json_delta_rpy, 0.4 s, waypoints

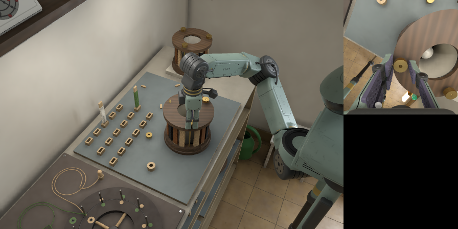R 599 85 1066, 0 0 -100, 67 -74 0, 31. Base. Camera 182 762 1916, 42 -56 -72, -80 -59 0

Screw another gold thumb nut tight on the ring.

{"arm": {"position": {"x": 0.8, "y": -0.8, "z": -1.1}, "rotation": {"roll": -0.1, "pitch": -0.1, "yaw": 13.0}}, "base": {"forward": -0.2, "left": -0.1, "turn_left": 0.0}}
